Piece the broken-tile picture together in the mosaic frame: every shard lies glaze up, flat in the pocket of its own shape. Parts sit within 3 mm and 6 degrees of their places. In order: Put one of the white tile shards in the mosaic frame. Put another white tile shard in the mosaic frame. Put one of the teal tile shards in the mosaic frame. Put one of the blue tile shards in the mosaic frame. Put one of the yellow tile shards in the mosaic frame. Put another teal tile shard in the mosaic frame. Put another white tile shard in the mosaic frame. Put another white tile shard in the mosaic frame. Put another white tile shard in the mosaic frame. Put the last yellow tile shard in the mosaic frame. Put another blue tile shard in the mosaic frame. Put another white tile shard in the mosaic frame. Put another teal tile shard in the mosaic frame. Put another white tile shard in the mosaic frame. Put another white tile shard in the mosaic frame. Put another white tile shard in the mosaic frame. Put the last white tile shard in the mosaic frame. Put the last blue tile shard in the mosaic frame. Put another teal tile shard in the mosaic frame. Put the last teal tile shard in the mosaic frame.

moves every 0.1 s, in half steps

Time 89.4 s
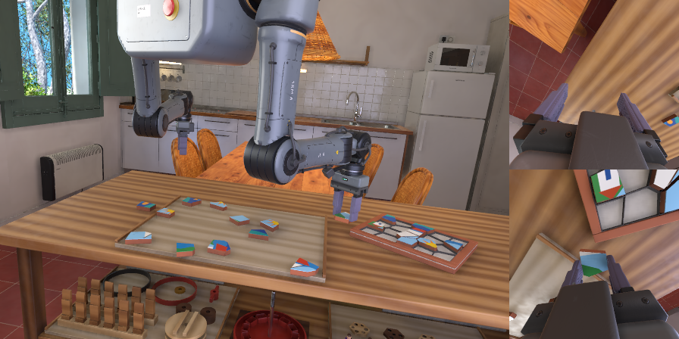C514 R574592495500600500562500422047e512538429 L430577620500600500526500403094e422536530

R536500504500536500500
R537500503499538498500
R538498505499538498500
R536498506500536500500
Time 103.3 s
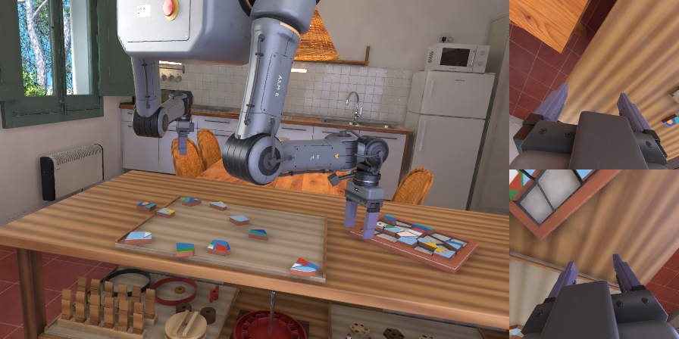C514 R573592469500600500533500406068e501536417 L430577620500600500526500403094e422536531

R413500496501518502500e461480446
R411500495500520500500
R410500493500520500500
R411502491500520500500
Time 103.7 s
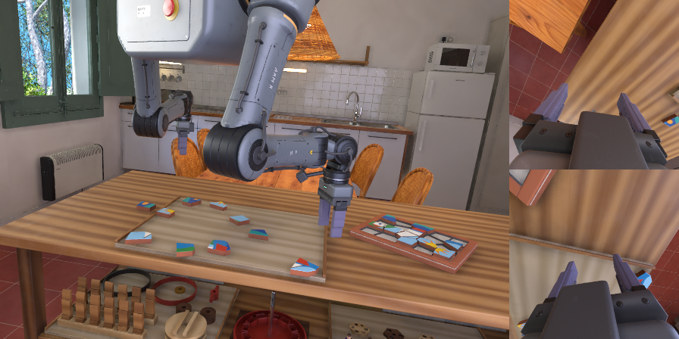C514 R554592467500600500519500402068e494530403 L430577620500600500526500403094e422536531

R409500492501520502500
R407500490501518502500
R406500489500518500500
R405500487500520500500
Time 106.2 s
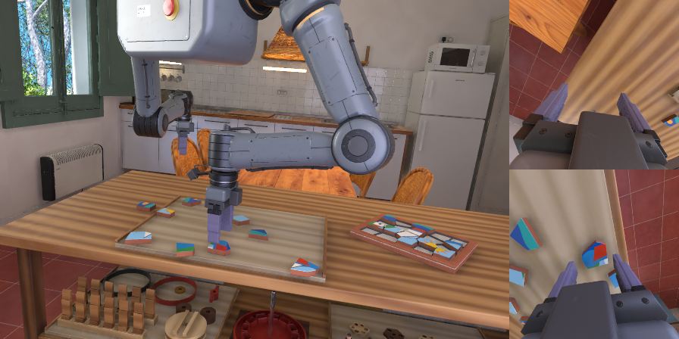C514 R485595455500600500469500405068e549525404 L430577620500600500526500403094e422536530

R503526501
R499528496
R500524496
R503516501
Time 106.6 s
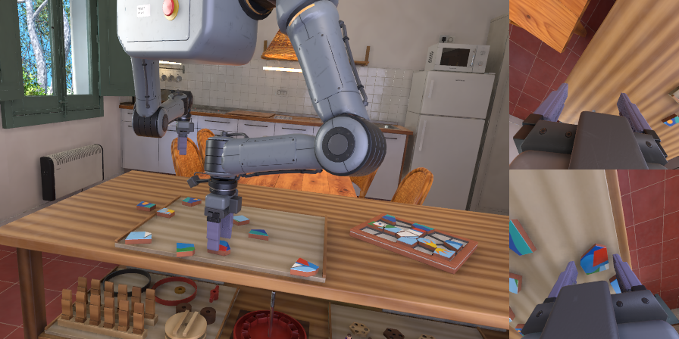C514 R486600455500600500468500405068e540524394 L430577619500600500526500403094e422536530

R501510502
R500504500
hold
hold
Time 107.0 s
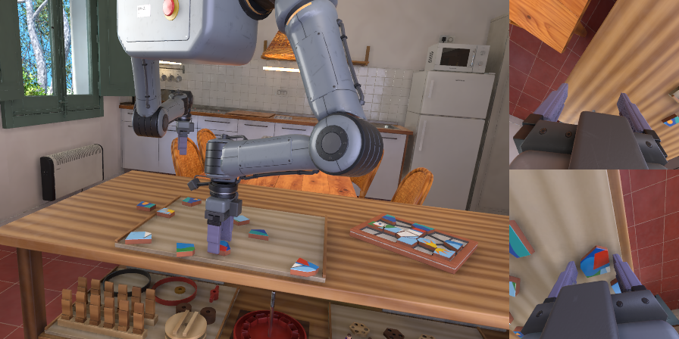C514 R486602455500600500468500405068e538524392 L430577620500600500526500403094e422536530

R500500500500500500482
hold
hold
hold
hold
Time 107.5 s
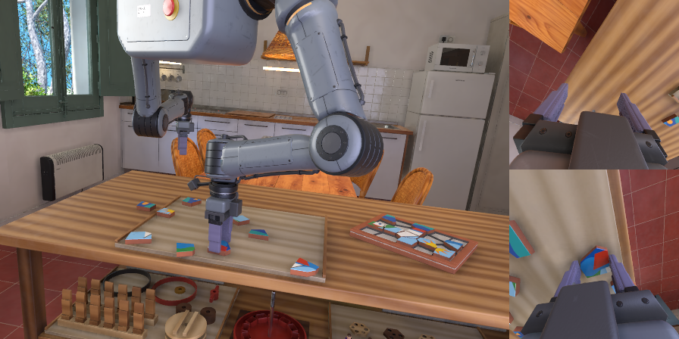C514 R486602455500600500468500405054e538524392 L430577620500600500526500403094e422536530

hold
R500498500
R501488502
R503476501
R510468505500496500500
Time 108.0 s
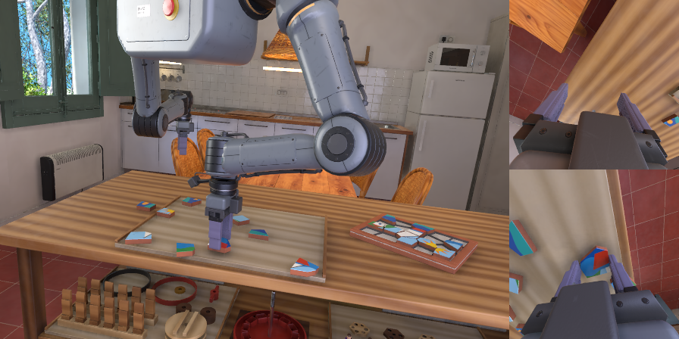C514 R486600455500600500468500405054e542524395 L430577620500600500526500403094e422536530

R524466508499492498500
R545472517500488500500
R562480528500484500500
R566488522498484501500
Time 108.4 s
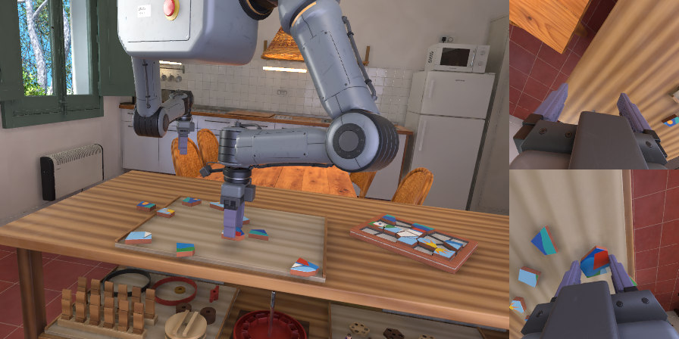C514 R495593459500600500477500403054e544521392 L430577620500600500526500403094e422536531

R575494529500486500500
R579498528500486500500
R587500531501484497500
R594502533501484497500
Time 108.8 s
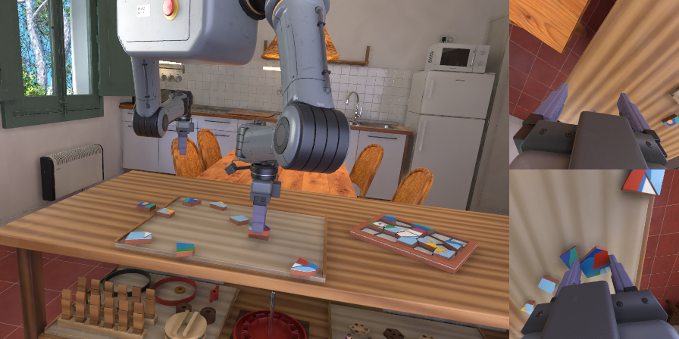C514 R512592466499600500489500401054e519521381 L430577619500600500526500403094e422536530

R601502537499484498500
R601502537499482498500
R604500538500482500500
R604500538500482500500
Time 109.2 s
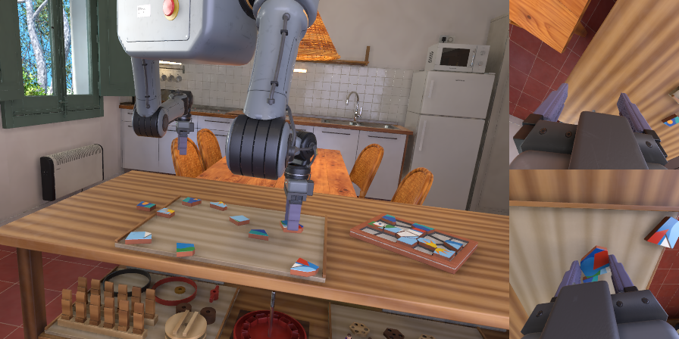C514 R534592474499600500502500400054e502527393 L430577620500600500526500403094e422536530

R603500540500482500500
R605500540499482498500
R604498538501482497500
R602498538502482499500
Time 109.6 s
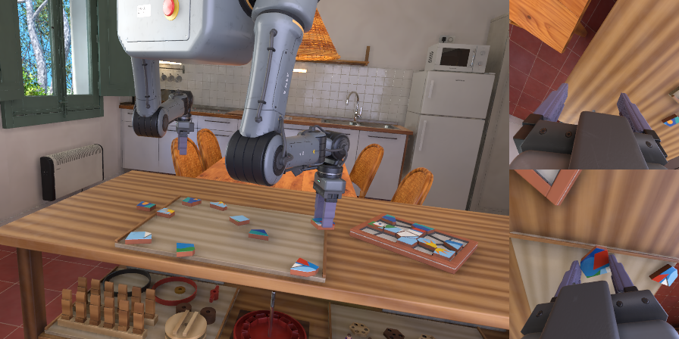C514 R557592483500600500516500401054e504535412 L430577620500600500526500403094e422536530

R600500539500484500500
R603500540499484498500
R604498538499482498500
R602498538500482500500
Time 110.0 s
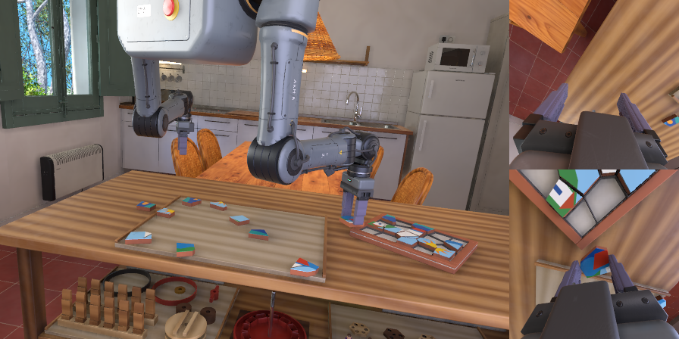C514 R577592491500600500527500404054e515538430 L430577620500600500526500403094e422536530

R602500538502482499500
R602502538502482499500
R602502538499482498500
R601504537499482498500
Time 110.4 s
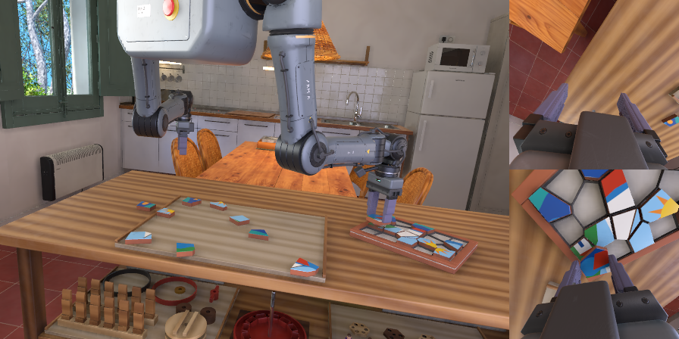C514 R600593499499600500541500409054e531535446 L430577620500600500526500403094e422536530

R592506534502482499500
R577508529502484499500
R555508522499486498500
R537508514499488498500
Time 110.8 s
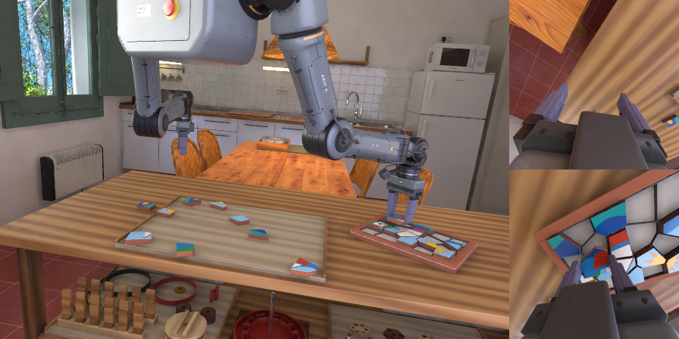C514 R619594507499600500552501415054e546528456 L430577620500600500526500403094e422536530

hold
R504500500
hold
R500500500
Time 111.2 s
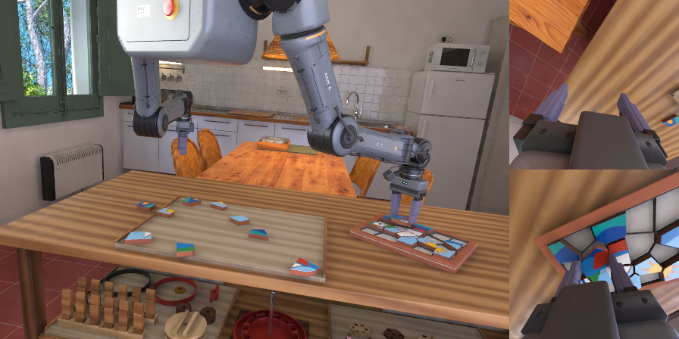C514 R622595508500600500556500417054e548527457 L430577620500600500526500403094e422536530

hold
hold
hold
R499500498
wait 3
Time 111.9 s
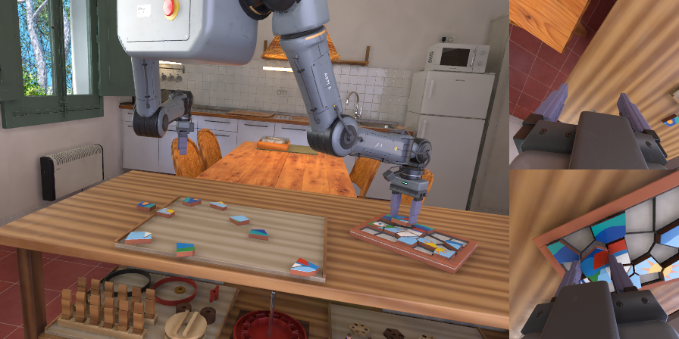C514 R622595507500600500556500417054e548527457 L430577620500600500526500403094e422536530

R500508500
R500518500
R500518500
R500514500
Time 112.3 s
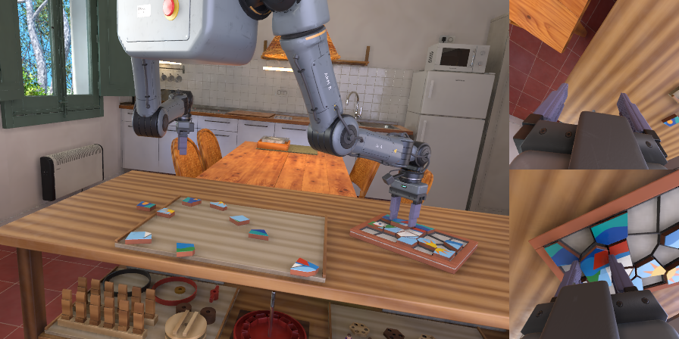C514 R622598507500600500556500417054e548527458 L430577620500600500526500403094e422536530

R501510502
R501506502500500500510
R500502500500500500506
hold
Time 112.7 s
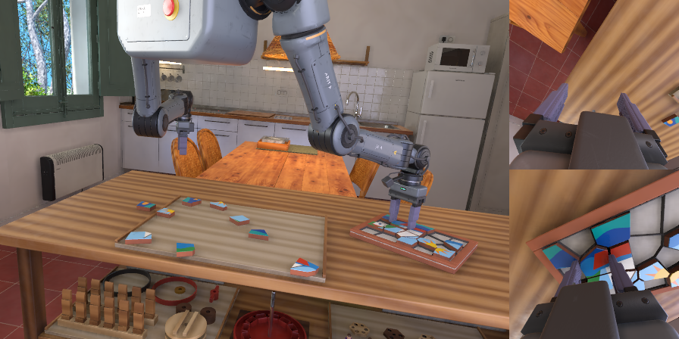C514 R622600508500600500556500417054e548526458 L430577620500600500526500403094e422536530

hold
hold
R500492500
R498482501
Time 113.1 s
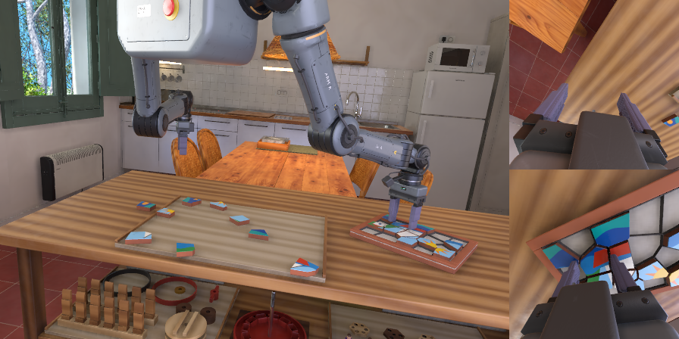C514 R622599508500600500556500417060e548527458 L430577620500600500526500403094e422536530

R487476500500498500500
R475474501500496500500
R451480499500494500500
R430484501500492500500
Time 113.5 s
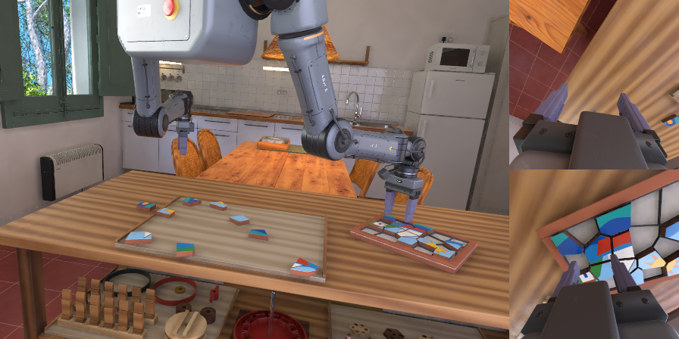C514 R618594508500600500557500418060e543530455 L430577620500600500526500403094e422536530

R410492500498490501500
R396496501498490501500
R391498500501490502500
R391500500501490502500
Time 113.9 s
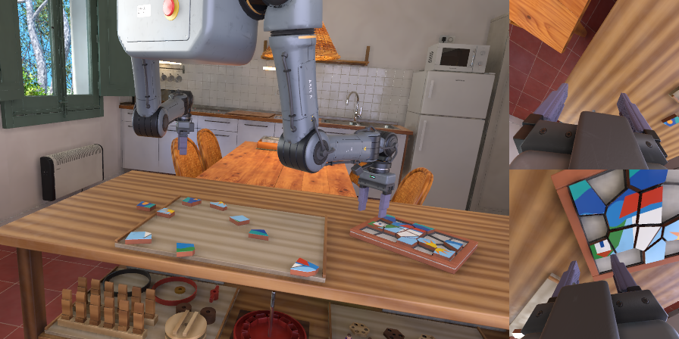C514 R594592508500600500564500423060e528536446 L430577620500600500526500403094e422536531

R394502502500490500500
R393502500500490500500
R391500500501490502500
R391500500501490502500
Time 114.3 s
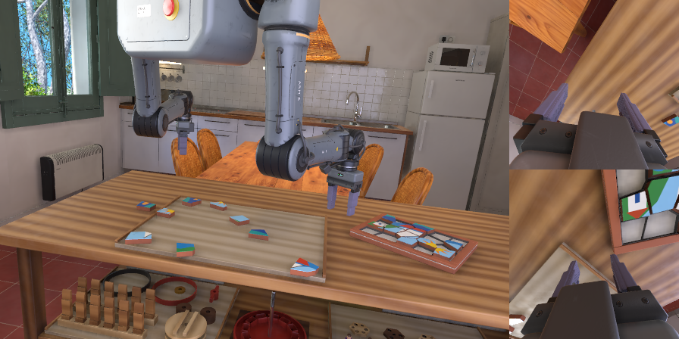C514 R570592508500600500570500428060e517538435 L430577620500600500526500403094e422536531

R392500502500492500500
R394500502500492500500
R394500502498490501500
R392500502499490503500
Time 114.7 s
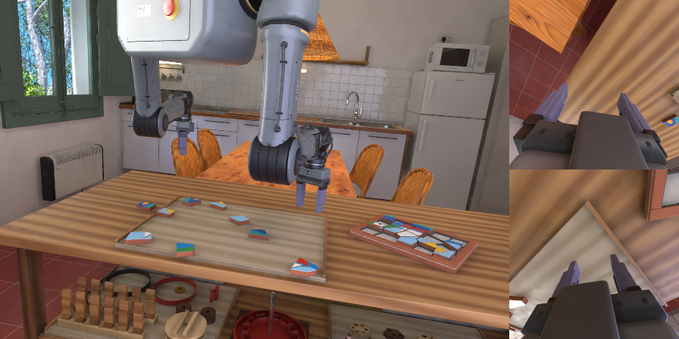C514 R546592508501600500575499433060e513538424 L430577620500600500526500403094e422536531

R394502502501490502500
R391502500500490500500
R391500500500490500500
R394498502501490502500
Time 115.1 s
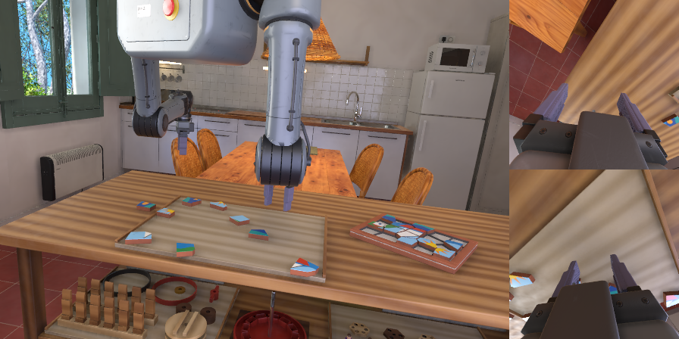C514 R524592508501600500579499438060e516537418 L430577620500600500526500403094e422536531

R394500502501490502500
R392500502501492502500
R392500502500492500500
R392500502500490500500
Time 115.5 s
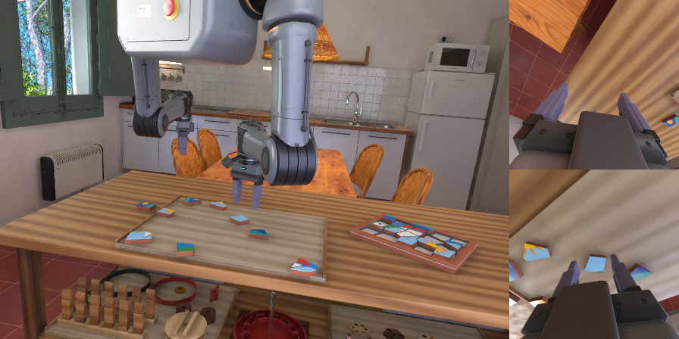C514 R497592508501600500583500445060e520537421 L430577620500600500526500403094e422536531

R394500502501490502500
R392498502501490502500
R392500502498490501500
R390502503498490501500
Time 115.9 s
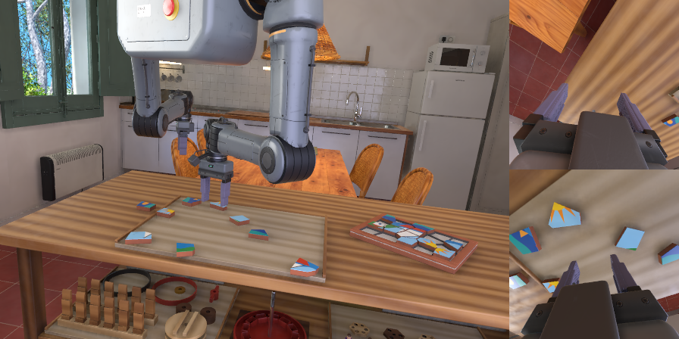C514 R474592508501600500587499451060e518538430 L430577620500600500526500403094e422536530

R390504503501490502500
R394504502501490502500
R404506500501490502500
R417508501501492502500
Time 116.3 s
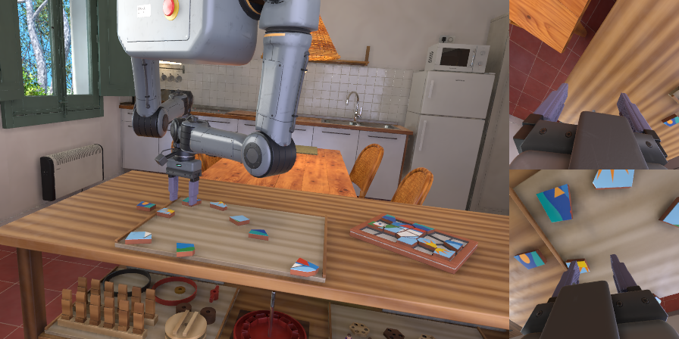C514 R450593508500600500591500458060e509538440 L430577620500600500526500403094e422536530

R441510501500492500500
R462508501500494500500
R483504500
hold
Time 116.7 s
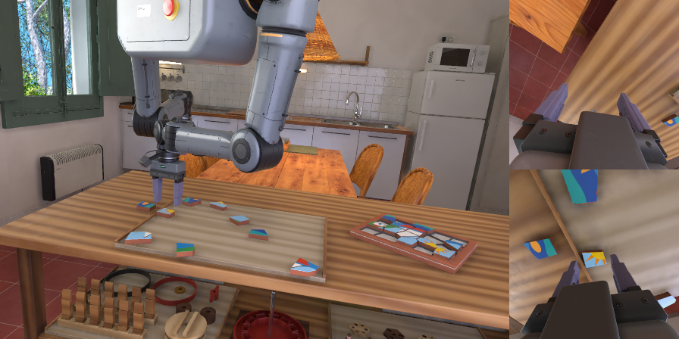C514 R441595508500600500593500462060e503537444 L430577620500600500526500403094e422536530

hold
hold
hold
R500500500
R500508500
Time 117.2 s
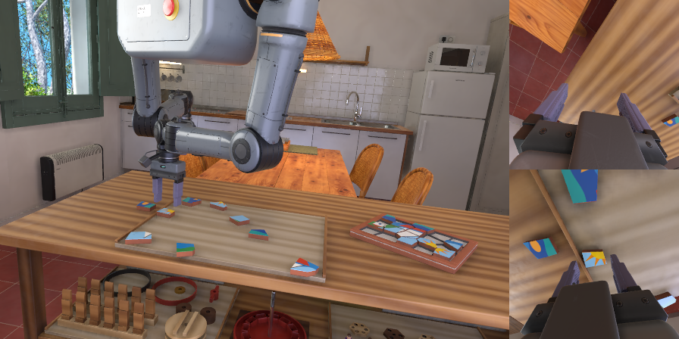C514 R441595508500600500593500462060e503537444 L430577620500600500526500403094e422536530

R500520500
R500526500
R500526500
R500520500
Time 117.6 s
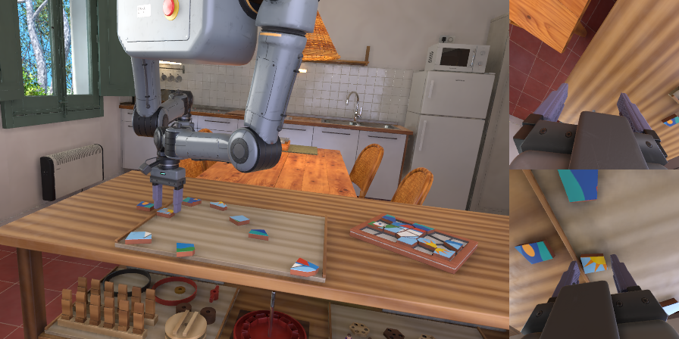C514 R441600508500600500593500462060e503537443 L430577620500600500526500403094e422536530

R500512500
R500506500
hold
hold
R498500501500500500482
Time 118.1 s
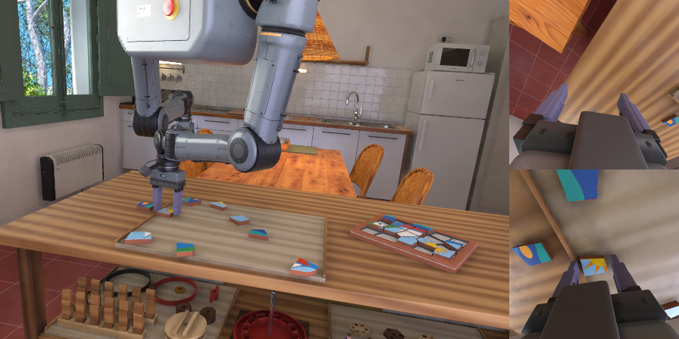C514 R441602508500600500593500462060e502537443 L430577620500600500526500403094e422536530

hold
hold
hold
hold
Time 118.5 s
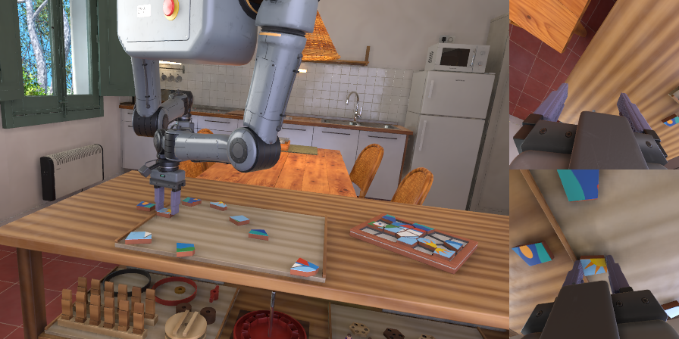C514 R441602508500600500593500462045e502537443 L430577620500600500526500403094e422536530

hold
R500496500
R500486500500500500496
R502476499
R512470498500502500500
